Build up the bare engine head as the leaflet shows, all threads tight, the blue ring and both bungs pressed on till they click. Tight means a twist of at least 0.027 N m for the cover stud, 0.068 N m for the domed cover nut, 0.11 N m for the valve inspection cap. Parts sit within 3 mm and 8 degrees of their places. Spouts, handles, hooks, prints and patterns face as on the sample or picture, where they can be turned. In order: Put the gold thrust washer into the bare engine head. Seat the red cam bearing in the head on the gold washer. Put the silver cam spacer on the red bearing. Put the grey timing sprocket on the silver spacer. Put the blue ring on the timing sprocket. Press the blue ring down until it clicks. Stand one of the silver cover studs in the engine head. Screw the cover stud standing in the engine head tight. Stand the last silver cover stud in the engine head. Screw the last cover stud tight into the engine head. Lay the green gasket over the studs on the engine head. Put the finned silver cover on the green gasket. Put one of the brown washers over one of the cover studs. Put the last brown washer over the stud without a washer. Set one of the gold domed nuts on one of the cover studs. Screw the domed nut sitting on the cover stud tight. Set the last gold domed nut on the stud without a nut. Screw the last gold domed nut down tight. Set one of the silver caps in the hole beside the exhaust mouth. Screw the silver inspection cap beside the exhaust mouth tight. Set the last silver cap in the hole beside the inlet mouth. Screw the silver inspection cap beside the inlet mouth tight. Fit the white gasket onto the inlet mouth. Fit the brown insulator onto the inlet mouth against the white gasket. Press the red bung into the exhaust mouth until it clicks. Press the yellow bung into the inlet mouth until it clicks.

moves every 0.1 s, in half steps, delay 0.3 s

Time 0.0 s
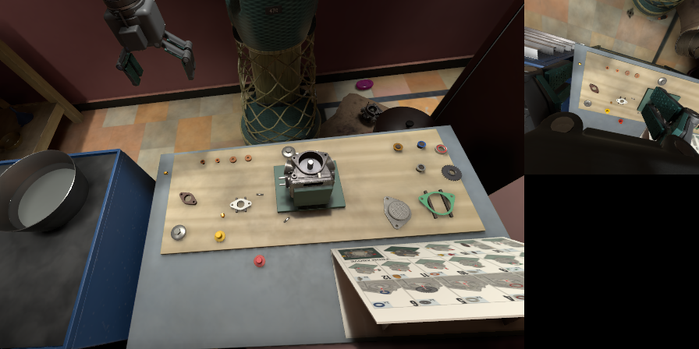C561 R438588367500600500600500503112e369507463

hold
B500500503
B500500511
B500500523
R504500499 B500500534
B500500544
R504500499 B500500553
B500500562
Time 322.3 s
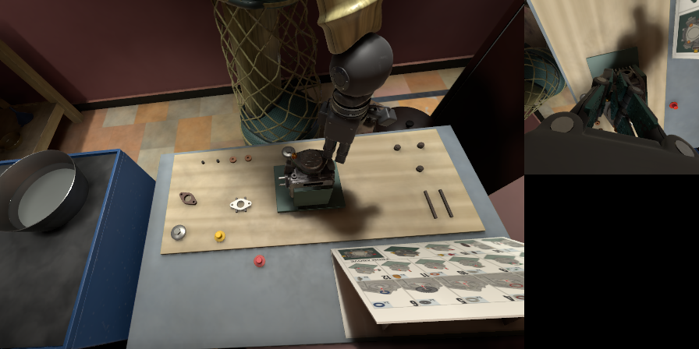C561 R531622332500600501456500410009e493466390

hold
hold
R500500506499474502500
R502500515499426502500e461504490
R503498520500392500500e434510482
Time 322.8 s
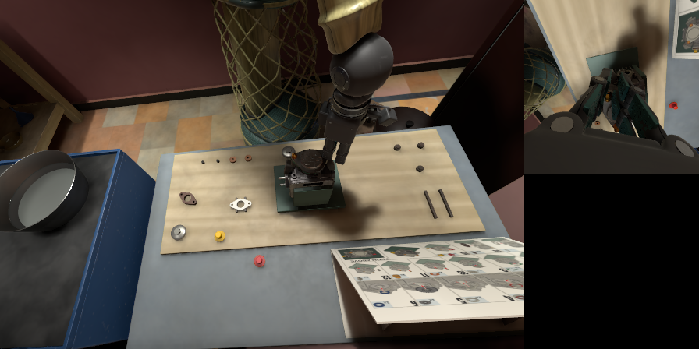C561 R531622332500600501456500410014e493466390

R500498521501382498500e420514480
R496498522501382498500e416518479
R490500520500382500500e413524478
R487498517500382500500e408530479
R483500514500382500500e406538480
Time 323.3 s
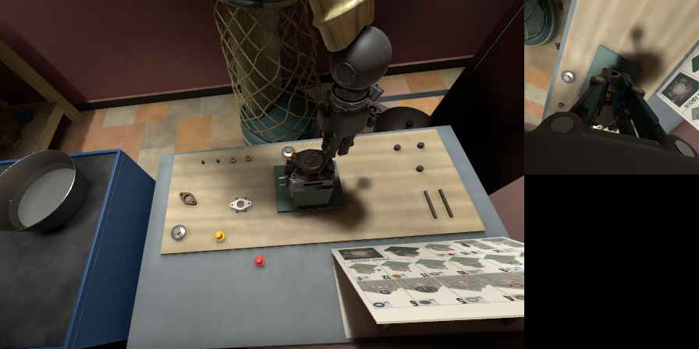C561 R531622336500600500535500406014e481468387

R485500508500408500500e427532485
R493500504500456500500e467516492
hold
hold
hold
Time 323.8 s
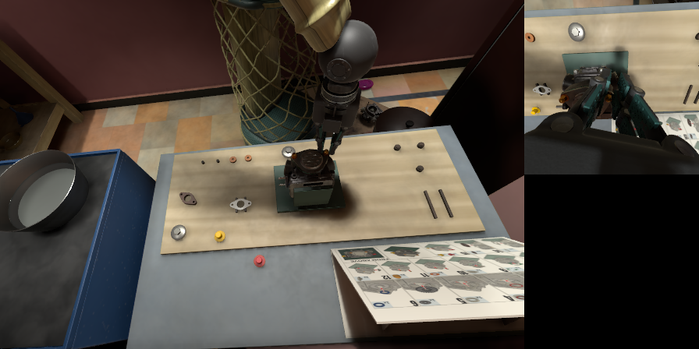C561 R527622340500600500597500476014e458475382

R499500498500502500494
hold
hold
R500500500500502500497
hold
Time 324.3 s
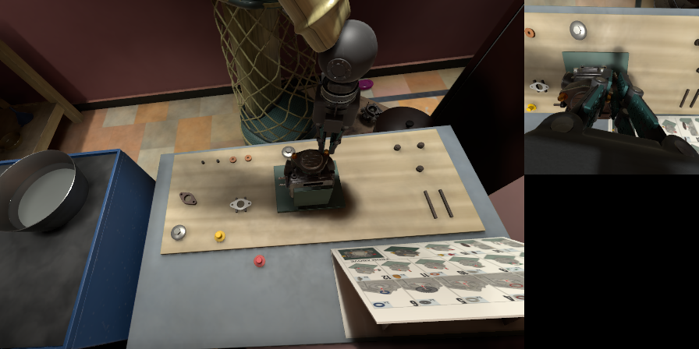C561 R527622340500600500597500477010e457476381

hold
R504500499499528502500
R512500495499576502500e561472512
R515500490500610500500e586464519
R517500486500620500500e594466522
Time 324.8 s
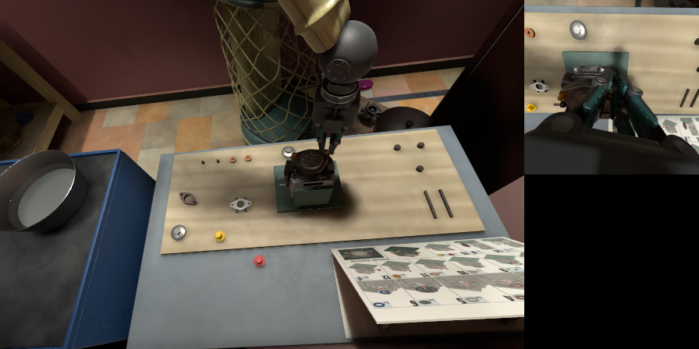C561 R527622339500600500597500475009e457476381

R511500483499622502500e593470524
R506498479499622502500e591474523
R502498480498620501500e587478524
R496498478498620501500e584484525
R494498484498594501500
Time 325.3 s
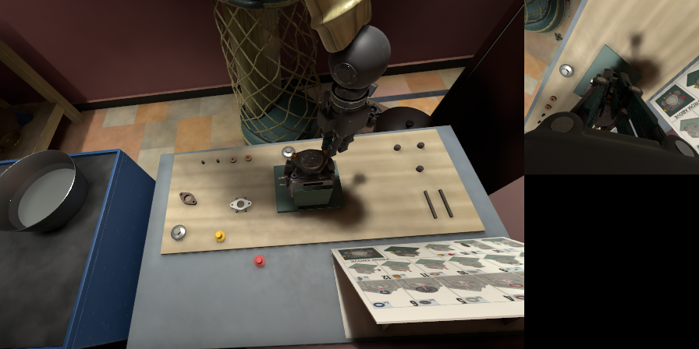C561 R531622336500600501530501405009e476469385

R496498493497546503500
hold
hold
R500498500500500500505
hold
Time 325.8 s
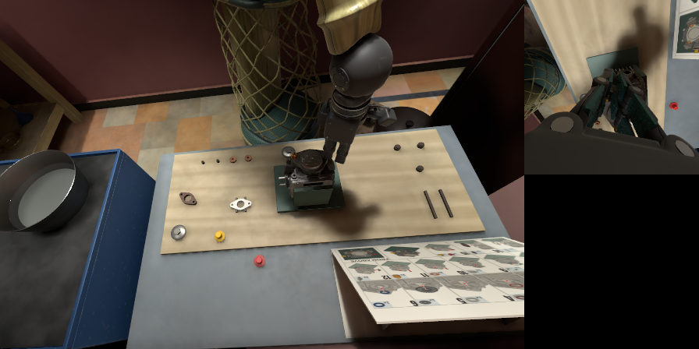C561 R531622332500600501456500410009e492466390

hold
hold
R499500502499492502500
R501500511499450502500
R503500520500406500500e444506483
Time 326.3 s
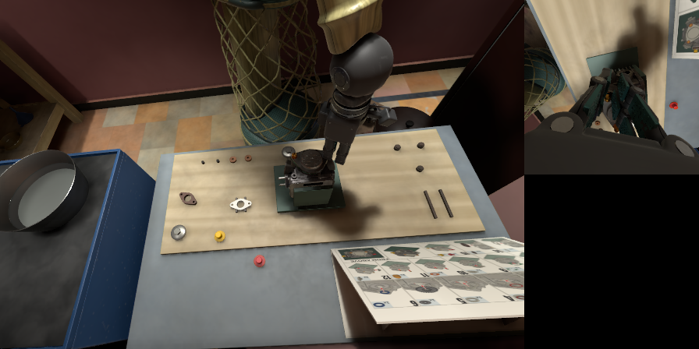C561 R531622332500600501456501410014e493466390

R500500521501386498500e429512481
R498498520500380500500e418516480
R494498521500382500500e413522478
R488498519500382500500e410526479
R485500516500382500500e408534479
